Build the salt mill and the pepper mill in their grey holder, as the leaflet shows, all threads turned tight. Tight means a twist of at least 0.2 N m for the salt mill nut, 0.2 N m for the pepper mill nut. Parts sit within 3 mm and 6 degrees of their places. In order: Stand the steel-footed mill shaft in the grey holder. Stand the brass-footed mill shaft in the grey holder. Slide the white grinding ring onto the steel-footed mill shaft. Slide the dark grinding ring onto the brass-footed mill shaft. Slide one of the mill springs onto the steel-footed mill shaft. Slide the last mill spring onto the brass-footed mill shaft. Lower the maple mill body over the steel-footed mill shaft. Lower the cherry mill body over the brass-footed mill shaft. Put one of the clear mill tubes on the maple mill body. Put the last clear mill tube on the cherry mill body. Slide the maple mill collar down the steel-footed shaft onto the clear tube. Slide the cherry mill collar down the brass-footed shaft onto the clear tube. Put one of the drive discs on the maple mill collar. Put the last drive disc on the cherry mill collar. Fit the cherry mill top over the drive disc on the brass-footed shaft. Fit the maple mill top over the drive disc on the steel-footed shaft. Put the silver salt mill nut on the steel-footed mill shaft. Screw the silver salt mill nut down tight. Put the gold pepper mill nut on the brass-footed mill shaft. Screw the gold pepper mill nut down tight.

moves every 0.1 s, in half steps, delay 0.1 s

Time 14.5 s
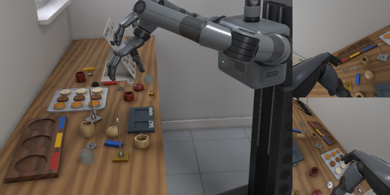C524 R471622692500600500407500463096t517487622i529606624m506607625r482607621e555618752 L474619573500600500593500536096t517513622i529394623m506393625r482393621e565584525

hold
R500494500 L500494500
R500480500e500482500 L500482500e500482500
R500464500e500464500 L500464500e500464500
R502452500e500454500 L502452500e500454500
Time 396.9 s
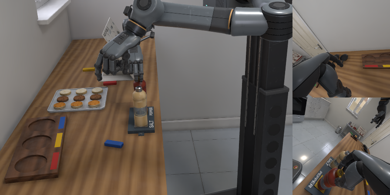C524 R482644629500600500503500400022t517527624i525566625m506565625r487540566e502554728 L470597513488598517577498564046t517496624i527412625m506456575r487460566e584562503

R500500502500512500500t500501500i500498500
R498500502500526500500t501513496i499492498m500495498r500500499
R500500502500542500500t503526490i499485495m500489495r500500497
R502500500502564500500t504532486i499482493m500486493
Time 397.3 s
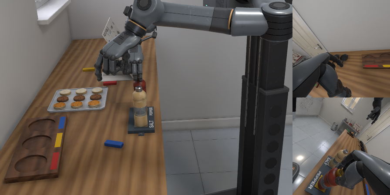C524 R482644630501600500485500401017t516530623i525565625m506563624r487540565e506558731 L470597513488598517577498564046t517496624i527412625m506456575r487460566e584562503

R502500500500582502500t504525490i499484494m500489495r500500497
R500498500498592502500t505523492i499485495m500490496r500500497
R500498500498600502500t506527489i499483494m500488495r500500497
R500498498500604502500t506529488m500488494r500500497
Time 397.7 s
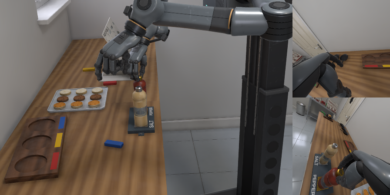C524 R483645630501600500428501431017t516531623i525565625m506562624r487540561e516577733 L470597513488598517577498564046t517496624i527412625m506456575r487460566e584562503

R502498498500604502500t505528489m500489495r500500497e516596446
R502498498500594502500
R502496498502578502500t505527489r500501498
R502496498502558500500m500490495
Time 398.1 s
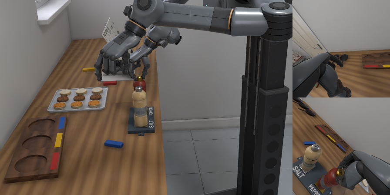C524 R483645629500600500400500493016t516531623i525565625m506562624r487541558e520596722 L470597513488598517577498564046t517496624i527412625m506456575r487460566e584562503

R502496498502538500500t505526490i499484494r500501499
R502498498500520502500r500501499
R502496500500508502500r500501499
Rt505525491m500490496r500501499
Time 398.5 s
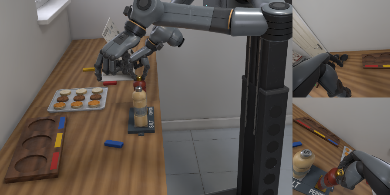C524 R483645629500600500401500511017t516531623i525565625m506562624r487542557e521600716 L470597513488598517577498564046t517496624i527412625m506456575r487460566e584562503

Ri499484495
Rt505524491m500491496
R500496500500496500500t502511497i499493498m500496498
R500496500500494500500t499500500i500500499m500500499
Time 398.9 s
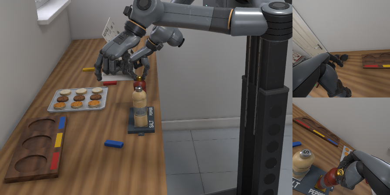C524 R483645629500600500401500510017t517530623i525566625m506562624r486543556e521600716 L469597513488598517577498564046t517496624i527412625m506456575r487460566e584562503

R500496502500482500500t499499500i500501500m500501500e492480519
R500498502500466500500t500499500i500501500m500501500
R500500500500440500500t500499500i500502500m500502500
R500502500500418500500t500497500i500503500m500504500e489424566
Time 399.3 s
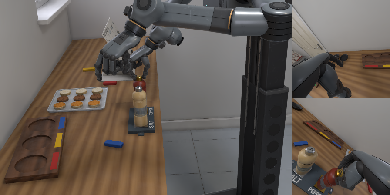C524 R483644629500600500401500485022t516528623i525568625m506564624r486543556e519594723 L470597513488598517577498564046t517496624i527412625m506456575r487460566e584562503

R500500502500404500500m500504500
R500500502500400498500i500501500m500502500
R500502500500400498500t500498500i500499500m500501500r500499505
R498502500500402498500t501499500
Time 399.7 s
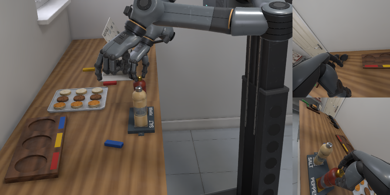C524 R483644629500600501436501423027t516525623i526570625m506568624r487542557e515575734 L470597513488598517577499564046t517496624i527412625m506456575r487460566e584562503

R498502500500408498500m500501501r500499505e451406495
R500500500498420496500r500499505
R498500500500430496500r500499505
R498498502500434498500
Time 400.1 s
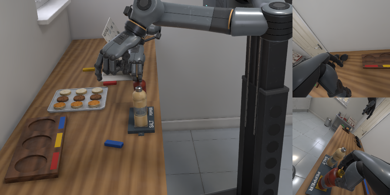C524 R482645630500600501492501400028t517525623i526569625m506569625r487540565e505557730 L470597513488598517577499564046t517496624i527412625m506456575r487460566e584562503

R500500502500436498500
R500500500500432498500r500500501
R502498498500422498500
R504498498500416498500
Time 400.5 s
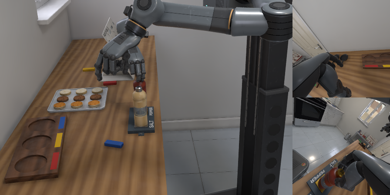C524 R482644630499600500542501409028t517525623i526569625m506569625r487540567e497552721 L470597513488598517577499564046t517496624i527412625m506456575r487460566e584562503

R504498498502408496500
R502500498502402496500
R502500498500402498500e465520421
R502500498500406498500
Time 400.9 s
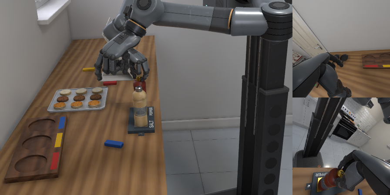C524 R482644629500600499590500457028t517525623i526569625m506569625r487540567e490558708 L470597513488598517577499564046t517496624i527412625m506456575r487460566e584562503

R502498500502418500500
R502498500502434500500
R502500502502454500500
R500500502502472500500
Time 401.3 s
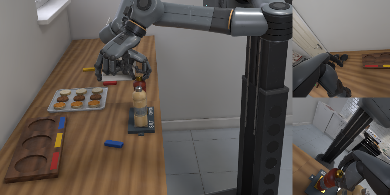C524 R482644629500600500600500506028t517525623i526569625m506569625r487540567e487560697 L470597513488598517577498564046t517496624i527412625m506456575r487460566e584562503

R500500500
hold
R500500500500500500500
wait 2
R500500500500502500500t500504500i500495500m500495500
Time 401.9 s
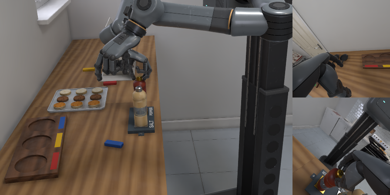C524 R482644629500600500599500511028t517525623i526569625m506569625r487540567e487560696 L470597513488598517577498564046t517496624i527412625m506456575r487460566e584562503

R498500498500504500500t500505500i499494500m500494500
R498500498500504500500i499494500m500494500
R500500500500504500500t500499500i500498500m500499500
R500500500500506500500t501512496i499492497m500494497r500500499
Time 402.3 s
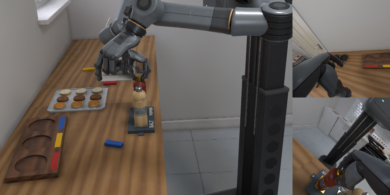C524 R482644629500600500600500508021t517527624i525565626m506564625r487540567e487560696 L470597513488598517577498564046t517496624i527412625m506456575r487460566e584562503

R500500500500508500500t503526491i499486495m500489494r500500497e498492500
R500500500500514500500t504534485i499482493m500485492
R500498500500524500500t504530488i499483494m500487494r500500497
R500500500500542500500t504523492i499486495m500490496r500500497
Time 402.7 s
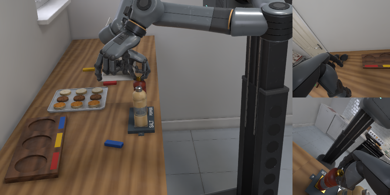C524 R482644629500600500600500497016t516530623i525564625m506562624r487540564e487559698 L470598513488598517577498564046t517496624i527412625m506456575r487460566e584562503

R500500502500560500500r500500497
R502500502500580500500r500500497e521488564
R502500502500592500500t504522493i499486496r500500497
R500500502500590500500
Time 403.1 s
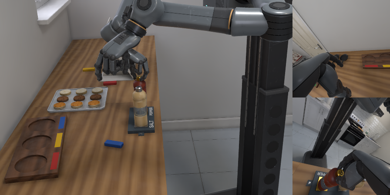C524 R482644629500600501578500437017t516530623i525564625m506562624r487540559e491557711 L470597513488598517577498564046t517496624i527412625m506456575r487460566e584562503

R500500502500582500500t505526491i499485495m500488495r500501498e528476559
R502500502500572502500t505528489i499483494m500487494r500501498
R500502502500564502500t506528489
R500502502500562502500t506526490m500487495r500501499
